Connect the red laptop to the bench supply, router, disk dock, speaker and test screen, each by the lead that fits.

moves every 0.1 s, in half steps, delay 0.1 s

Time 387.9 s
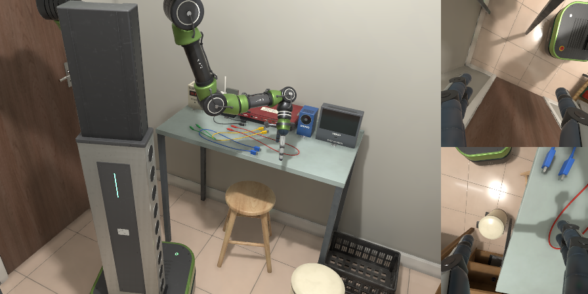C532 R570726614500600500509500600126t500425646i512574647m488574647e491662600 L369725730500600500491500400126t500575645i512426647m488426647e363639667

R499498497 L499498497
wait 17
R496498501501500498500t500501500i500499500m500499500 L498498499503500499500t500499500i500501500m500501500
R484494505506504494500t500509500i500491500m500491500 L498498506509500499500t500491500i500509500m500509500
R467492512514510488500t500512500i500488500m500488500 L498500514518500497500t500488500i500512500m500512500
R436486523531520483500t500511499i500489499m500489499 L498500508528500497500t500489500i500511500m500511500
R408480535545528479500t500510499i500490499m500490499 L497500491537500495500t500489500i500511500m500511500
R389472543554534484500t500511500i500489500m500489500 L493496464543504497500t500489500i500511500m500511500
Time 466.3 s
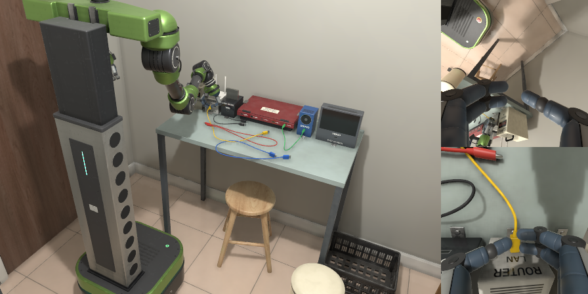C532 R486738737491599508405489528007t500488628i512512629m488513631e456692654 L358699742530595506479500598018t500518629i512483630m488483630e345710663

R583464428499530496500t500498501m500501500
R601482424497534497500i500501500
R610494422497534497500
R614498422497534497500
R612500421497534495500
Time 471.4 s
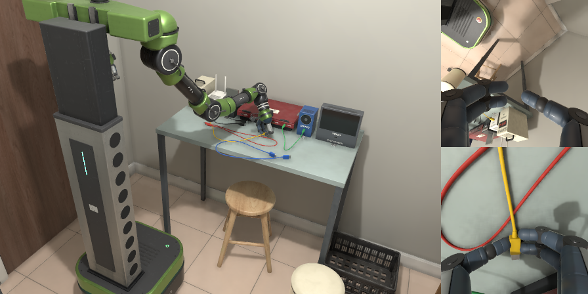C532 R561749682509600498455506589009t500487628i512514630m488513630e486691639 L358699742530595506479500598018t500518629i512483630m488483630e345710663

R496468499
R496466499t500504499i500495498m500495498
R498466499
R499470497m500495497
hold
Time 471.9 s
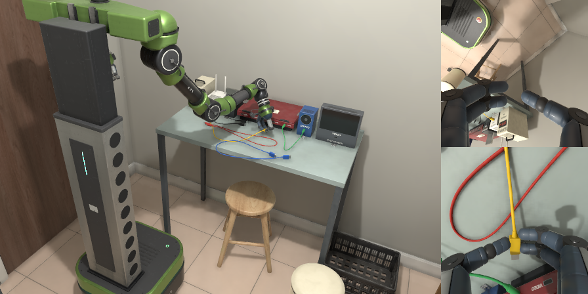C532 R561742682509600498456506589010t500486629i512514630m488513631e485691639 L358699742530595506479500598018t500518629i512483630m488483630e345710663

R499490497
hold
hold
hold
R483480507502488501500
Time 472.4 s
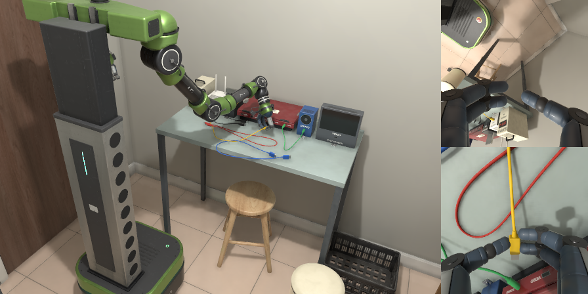C532 R561740682509600498455506589010t500486629i512513630m488513630e485691639 L358699742530595506479500598018t500518629i512483630m488483630e345710663

R463462517503472503500
R433458531505456504500
R410466542504444506500
R395484552504438506500
R397498557504438506500
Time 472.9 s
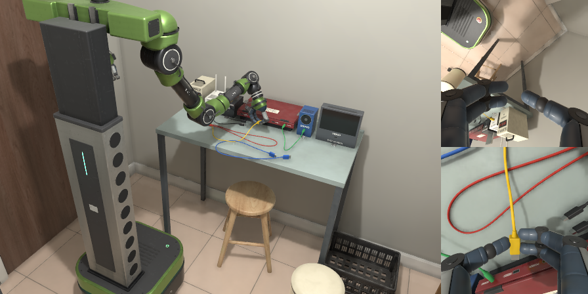C532 R549734688506600503434502575010t500486629i512513630m488513630e479695637 L358699742530595506479500598018t500518629i512483630m488483630e345710663

R424524564506438508500i500494497
R460544571504442508500
R493544567504456506500
R511530556503472503500t500506497m500494497
R514512534t500507496i500493496
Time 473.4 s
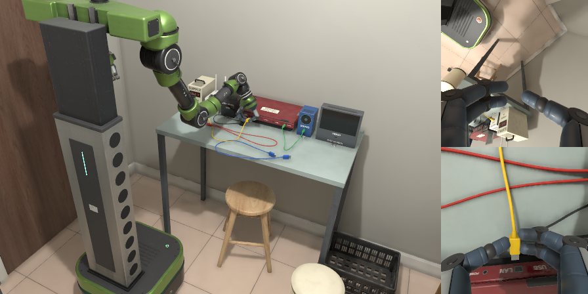C532 R538740702500600507410497542010t500486629i512513630m488513630e471698637 L358699742530595506479500598018t500518629i512483630m488483630e345710663

R508504515502494501500t500508496m500493497
Ri500492496
hold
hold
hold
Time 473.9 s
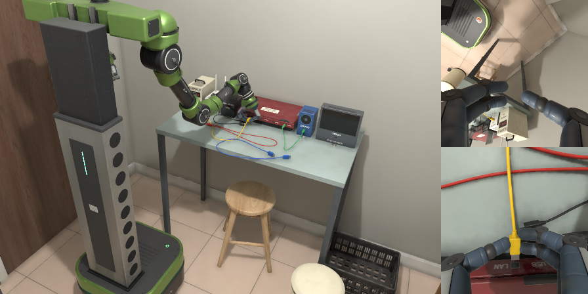C532 R539741706499600507408496539009t500487628i512513630m488513631e473696639 L358699742530595506479500598018t500518629i512483630m488483630e345710663

R501498503503500503500
R504496506507500504500
R507496511
R507498511503500503500
R506498513
R505498510
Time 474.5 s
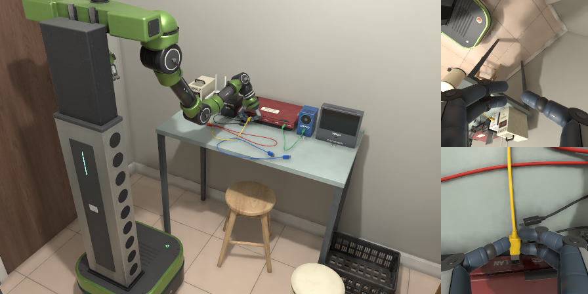C532 R540741707497599510408493538009t500487628i512513630m488513631e474696640 L358699742530595506479500598018t500518629i512483630m488483630e345710663

R506498513
R504498512
R506498513
R508498515
hold
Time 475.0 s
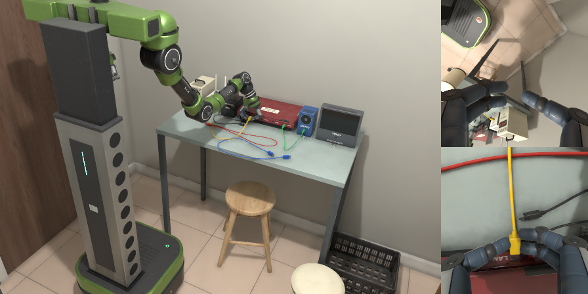C532 R541741710496599510408492538009t500487628i512513630m488513631e476694642 L358699742530595506479500598018t500518629i512483630m488483630e345710663

hold
hold
hold
Rt500509496i500490494m500491495
R504498508t500515491i500485491m500486492
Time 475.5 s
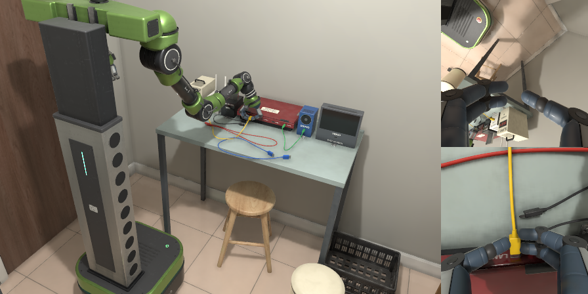C532 R542741710496599510408492538009t500487628i512513630m488513631e477693643 L358699742530595506479500598018t500518629i512483630m488483630e345710663

R508498515t500517489i500483489m500484490
R511496523t500517489
R514496528t500518486i500484491
R513498525
R511496523
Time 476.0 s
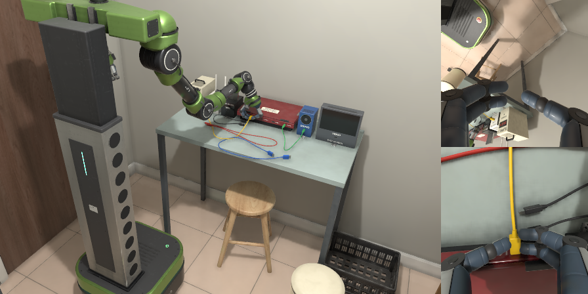C532 R542741712496599510408492538008t500488627i512514630m488513630e478691645 L358699742530595507479500598018t500518629i512483630m488483630e345710663

hold
R506496513
R501496503
R498496499
R497498497
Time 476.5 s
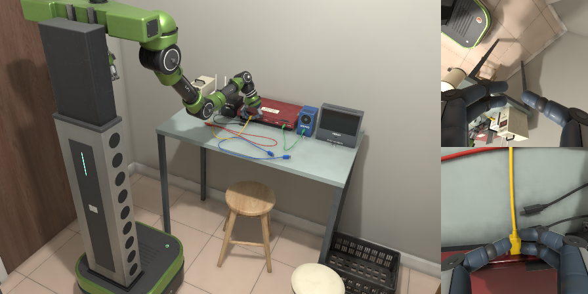C532 R543741712496599510408492538008t500488627i512514630m488513630e477692644 L358699741530595507479500598018t500518629i512483630m488483630e345710663

hold
hold
R498498499
hold
hold
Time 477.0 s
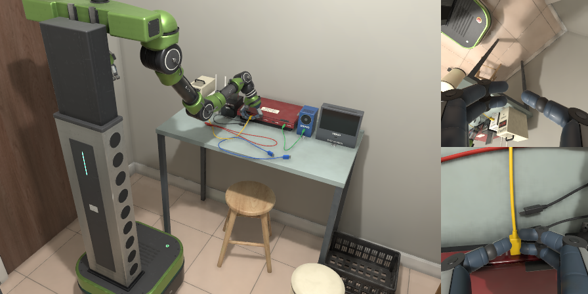C532 R542741712496599510408492538008t500488627i512514630m488513630e477693644 L358699742530595506479500598018t500518629i512483630m488483630e345710663

Rt500509494i500492496m500491496
Rt500499500i500499500m500499500
Rt500499500i500501500m500501500
Rt500498500i500503500m500502500
Rt500497500i500504500m500503500
Rt500495500i500505500m500505499
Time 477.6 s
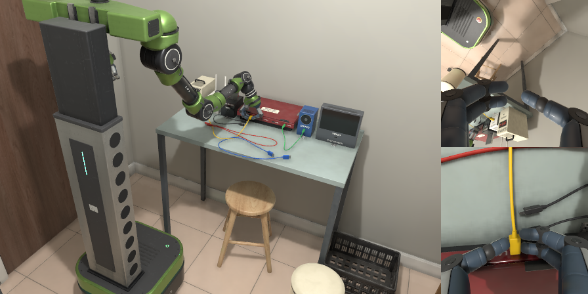C532 R542741712496599510408492538013t500485627i512515630m488515631e477693643 L358699742530595506479500598018t500518629i512483630m488483630e345710663

Rt500494501
Rt500496502m500503500
R497484495
R496460488
R477442486500488500500
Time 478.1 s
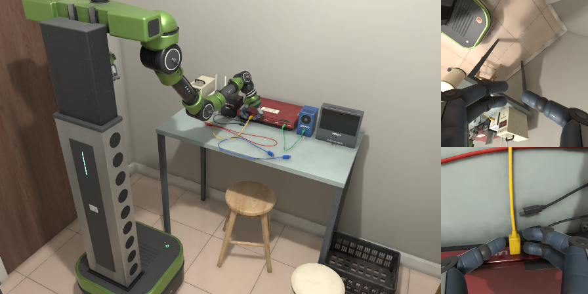C532 R542741711496599510408492538023t500479629i512520630m488519630e477693643 L358699742530595506479500598018t500518629i512483630m488483630e345710663

R446438484499466497500t500506497i500496499m500496498
R415450491497446497500t500503500i500497500m500497500
R390470495497434497500t500505498i500496499m500496499
R378486500497430497500t500511494i500491496m500491496
R373496502499428496500t500502500i500499500m500498500
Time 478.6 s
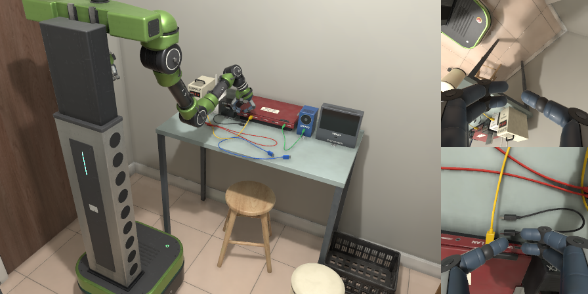C532 R528730710495600508401495509015t500484628i512516629m488516630e470698638 L358699742530595506479500598018t500518629i512483630m488483630e345710663

R372500504499430496500t500497503i500502502m500502502
R372500504501430498500
R373500502501430498500
R373500502501430498500
R377508504501430496500
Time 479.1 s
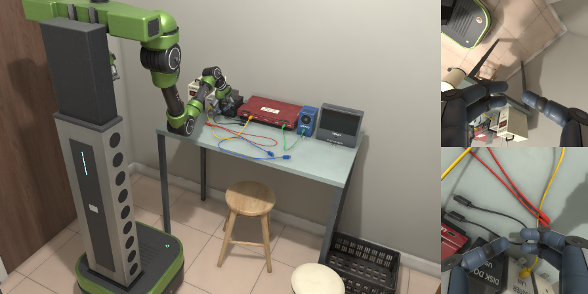C532 R503730710495600505407497462015t500484629i512516630m488516631e456705628 L358699742530595506479500598018t500518629i512483630m488483630e345710663

R384524502501430496500
R407542501503442499500
R441552500502460501500
R473546499502478501500
hold
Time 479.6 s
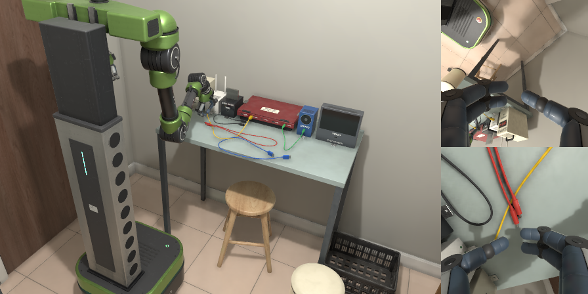C532 R480737711496600503435500424015t500484629i512516630m488516631e449709618 L358699742530595506479500598018t500518629i512483630m488483630e345710663

R499512497
hold
hold
hold
R496510501500498500500
R491522503
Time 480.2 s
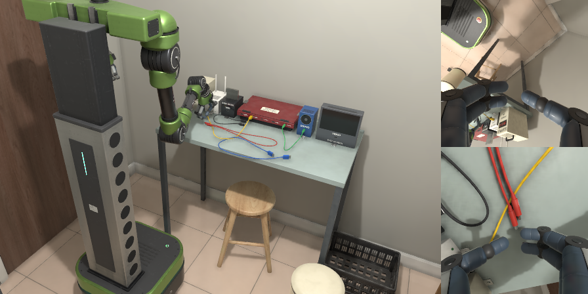C532 R480739711496600503437500422015t500484629i512516630m488516631e448709616 L358699742530595506479500598018t500518629i512483630m488483630e345710663

R486534504
R486536504
R491536501500504500500
R497534501500508500500
R508524509500514500500
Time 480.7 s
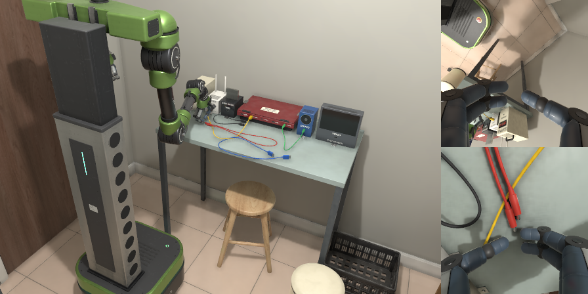C532 R478746712496600503437500422015t500484629i512516630m488516631e448709615 L358699742530595506479500598018t500518629i512483630m488483630e345710663

R515512513502518501500
R523502507502514501500t500502499i500498499m500498499
R525500495t500505497i500496498m500496498
R528498486500498500500t500506497i500495498m500494498
R528498480500490500500t500499502i500500501m500500501
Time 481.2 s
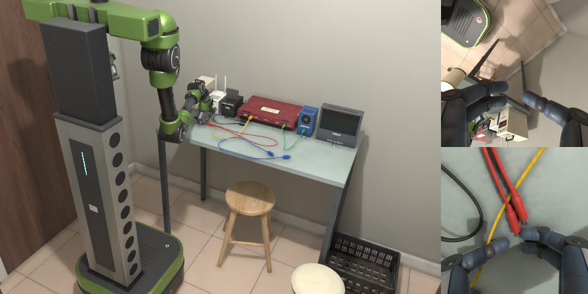C532 R481749714496600504430500428012t500486628i512515630m488514630e448709617 L358699742530595506479500598018t500518629i512483630m488483630e345710663

R523498476500480500500
R519500473500476500500t500496502
R513500479500482500500t500498501
hold
Rt500498501
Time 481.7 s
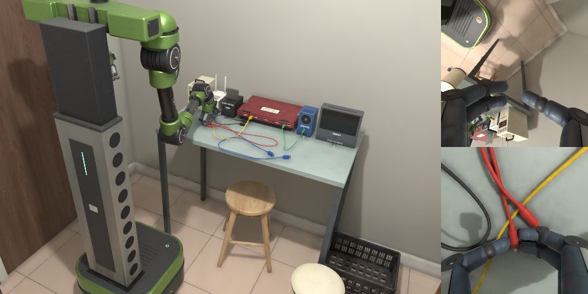C532 R485749709495600503439500421012t500485629i512514631m488514631e449710614 L358699742530595506479500598018t500518629i512483630m488483630e345710663

R499500497500498500500
hold
hold
hold
hold
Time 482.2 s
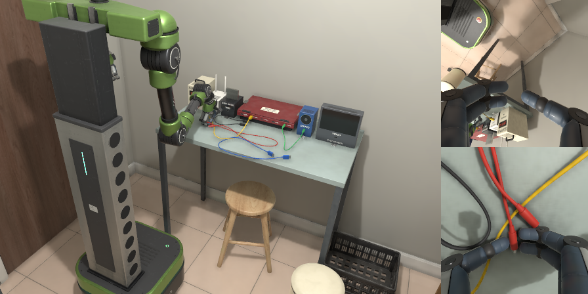C532 R486749709496600503440500420013t500484629i512514631m488514631e449710613 L358699742530595506479500598018t500518629i512483630m488483630e345710663

hold
R506502496
R511504493
R513510494
R508514494
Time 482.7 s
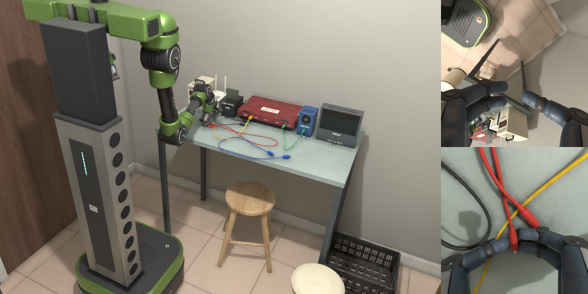C532 R486749709496600503441500420013t500484629i512515631m488514631e449710613 L358699742530595506479500598018t500518629i512483630m488483630e345710663

R506514496t500499501
R504514495t500502501i500496500m500496500
Rt500503502m500495500
Ri500496501m500495500
Rt500498502i500499501m500499500
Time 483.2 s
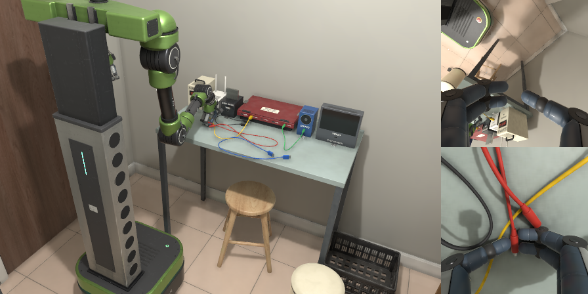C532 R487749709496600504441501419009t500486628i512513630m488512631e449710614 L358699742530595506479500598018t500518629i512483630m488483630e345710663

Rt500502499i500498499m500497498
Rt500506497i500495497m500494496
R501512492t500509496i500493497m500492496
R500504494
R500494494t500507497
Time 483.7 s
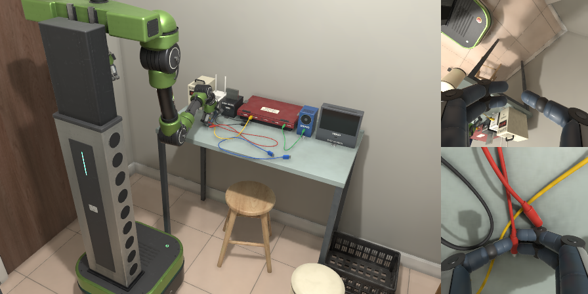C532 R487750709496600503441500419004t500489627i512511629m488510630e449710613 L358699742530595506479500598018t500518629i512483630m488483630e345710663

R500486494500500500500
R502478494
R501470496t500506498i500495498m500494497
R501468498t500504498i500496498m500495497
R500466500
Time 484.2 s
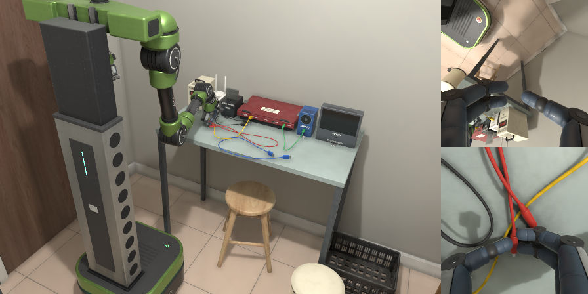C532 R487747708496600503441500420004t500489628i512511630m488509631e449710613 L358699742530595506479500598018t500518629i512483630m488483630e345710663

R500466500
R500474500
hold
hold
hold
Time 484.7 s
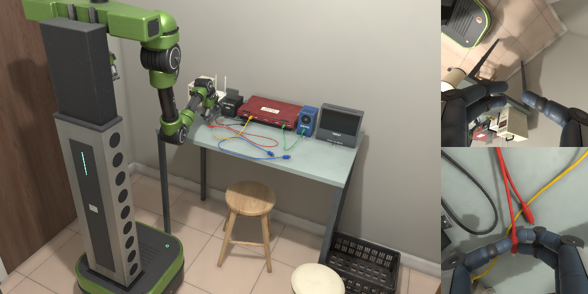C532 R487741709496600503441500420004t500489628i512511630m488509631e450709615 L358699742530595506479500598018t500518629i512483630m488483630e345710663

hold
R488476504500518500500
R473454512501536503500
R451436528501554503500
R432440541501566503500
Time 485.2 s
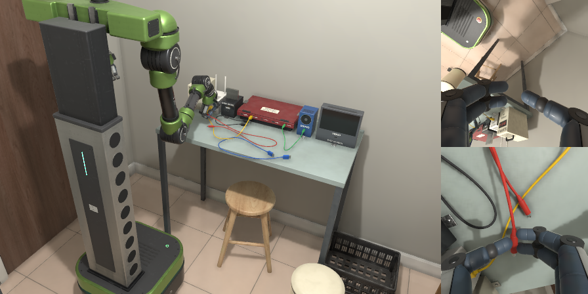C532 R485737710496600504431500427004t500489628i512511630m488509631e450709616 L358699742530595506479500598018t500518629i512483630m488483630e345710663

R419456555502572501500t500505497
R413478566502576501500t500506497i500495497m500494497
R414498575502576501500t500507496i500494497m500493496
R417508580504576501500
R420518583504574501500t500508496i500493497
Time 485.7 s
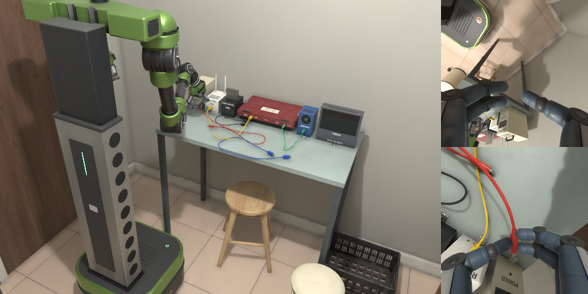C532 R469730721497600507406500467004t500489628i512511630m488509631e446705631 L358699742530595506479500598018t500518629i512483630m488483630e345710663

R428524584504574501500
R454540584502574501500
R482550580503570499500
R507544570503554499500
R518528554502534501500
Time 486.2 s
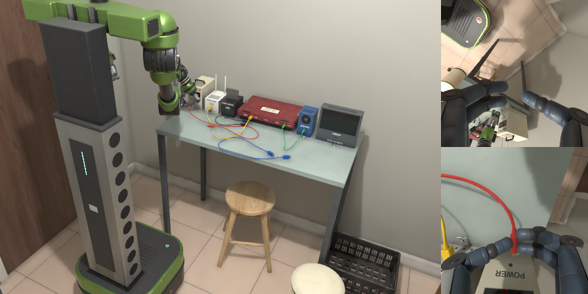C532 R457737740502600509402500521004t500489628i512511630m488509631e441694653 L358699742530595506479500598018t500518629i512483630m488483630e345710663

R517512531502516501500
R511504512502506501500
R504500501t500506497i500494497
R501498498t500504498i500495497m500495497
hold
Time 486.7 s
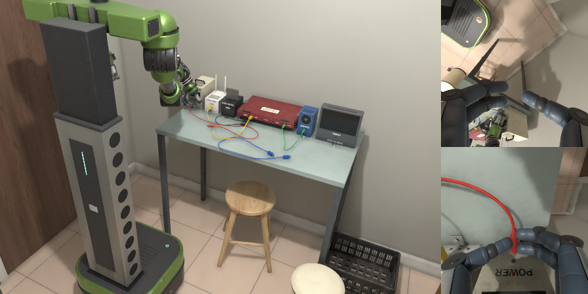C532 R459741747503599509407500536004t500489628i512511630m488509631e442687662 L358699742530595506479500598018t500518629i512483630m488483630e345710663

hold
R504498501502500501500
R505498504
R506498506
R506498506
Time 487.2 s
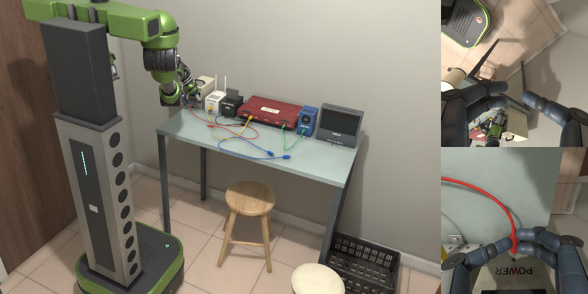C532 R460741748503599510407499536004t500489628i512510630m488509631e442687662 L358699742530595506479500598018t500518629i512483630m488483630e345710663

R506498508
R506498508
R506496508
R506496506500502500500
R506494508t500506497m500495498
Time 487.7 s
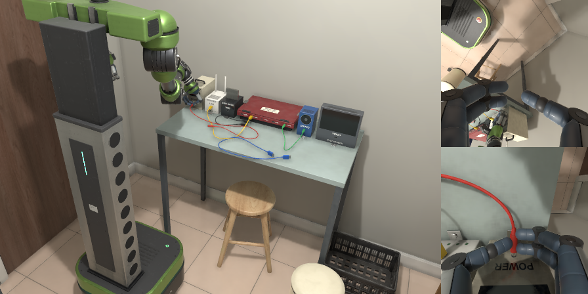C532 R461741750503599510407499536004t500489628i512510630m488509630e443685664 L358699742530595506479500598018t500518629i512483630m488483630e345710663

R506494508t500507496i500495497m500494497
Ri500494497
R504496506t500507496m500493497
Ri500493496m500493496
hold
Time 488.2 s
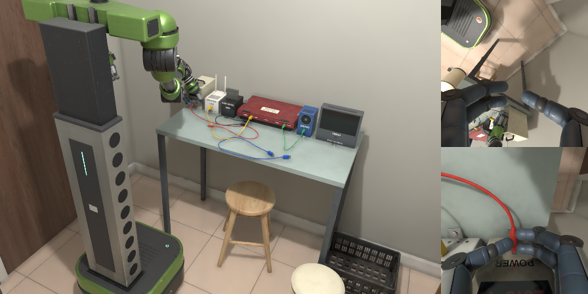C532 R461741751503599510407499537002t500490627i512510630m488509631e443683665 L358699742530595506479500598018t500518629i512483630m488483630e345710663

hold
hold
Rt500511493i500489494m500488493
R503498505t500516489i500485491m500484490
R506498513t500516488i500485490m500484489
R512498521t500517488i500485490
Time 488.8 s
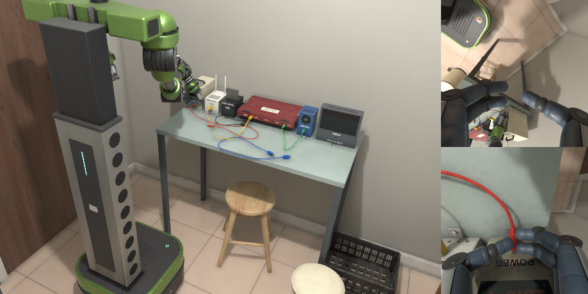C532 R461741751503599510407499537002t500490627i512510630m488509631e443683665 L358699742530595506479500598018t500518629i512483630m488483630e345710663

R515496526
R515496530
hold
hold
R506496513
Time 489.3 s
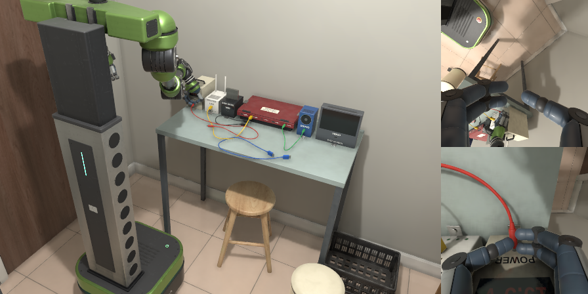C532 R462741752503600509407500537002t500490627i512509630m488509631e444680668 L358699741531595507479500598018t500518629i512483630m488483630e345710663

R503496505
R500496500
R497496495
hold
hold
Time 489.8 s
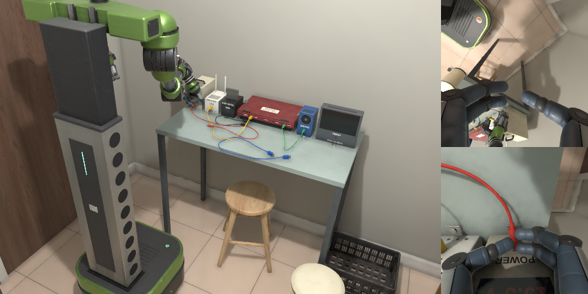C532 R462741752503599510407499537002t500490627i512509630m488509631e443682666 L358699742530595506479500598018t500518629i512483630m488483630e345710664

hold
R499498497
hold
hold
hold
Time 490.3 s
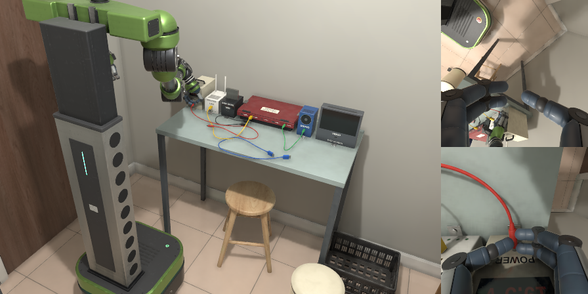C532 R462741752503599510407499537002t500490627i512509630m488509631e443683666 L358699742530595506479500598018t500518629i512483630m488483630e345710663

R496498492t500514490i500488492m500486491
R492498485t500512492i500489494m500488492
R489498477t500511494i500491495m500489493
R487498470500498500500t500510494i500492495
R491498463500488500500t500509495m500490494
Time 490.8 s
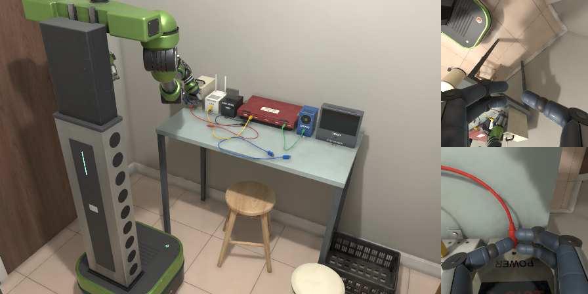C532 R461740750503599510407499537002t500490627i512509630m488509631e443684664 L358699742530595506479500598018t500518629i512483630m488483630e345710663

R495500456498476499500i500493496m500491494
R500500449498466499500t500508495
R500500443498458499500t500508496
R500500437498454499500i500494496m500491495
R500498437498452499500t500507496
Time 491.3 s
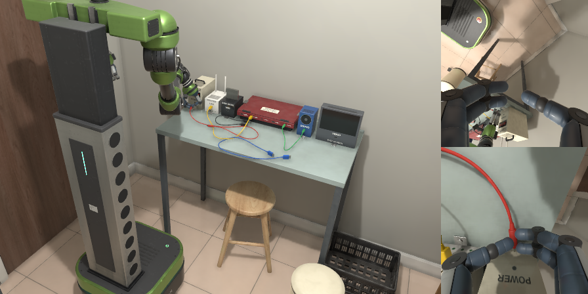C532 R459741740501600510401500516002t500490627i512509630m488509631e442693653 L358699742530595506479500598018t500518629i512483630m488483630e345710663

R500498437496452499500m500492495
R500500437496454499500
R500508441496454499500i500494497
R500516448498452499500
R500532462498452499500
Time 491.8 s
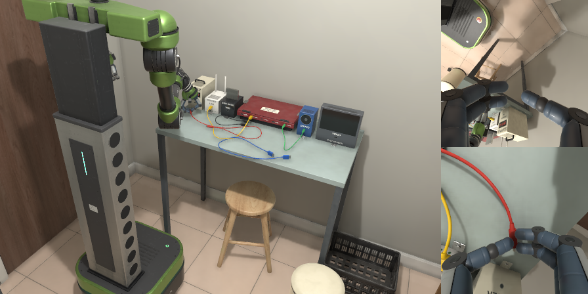C532 R459741729499600508401500485002t500490627i512509630m488509631e443703637 L358699742530595506479500598018t500518629i512483630m488483630e345710663

R501542479498454499500
R499542491498464499500
R499534497498472499500t500505497i500496497m500494496
R501520498t500502499i500498499m500498499
R501512498500492500500t500499500i500501500m500501500
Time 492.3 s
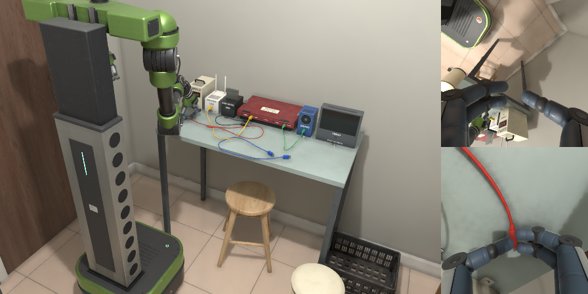C532 R459748724498600505411500455002t500490627i512510630m488509631e444706628 L358699742530595506479500598018t500518629i512483630m488483630e345710663

Rt500497501i500502501m500502500
Rt500496501i500503501m500504500
R501508496t500495501i500505500m500505500
Rt500493502i500505500m500506500
Rt500493503i500506501m500504500
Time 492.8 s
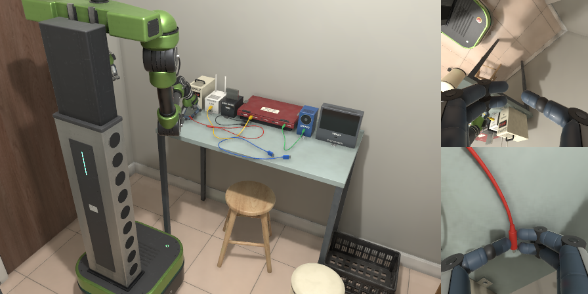C532 R459749724498600505412500452009t500486627i512512629m488513631e444706628 L358699742530595506479500598018t500518629i512483630m488483630e345710663

R499500496t500494503m500504500
R502484494t500494503i500505502
R505468491t500495503m500501500
R506452489t500500501i500499500m500499500
R506448489t500506497i500495498m500496498
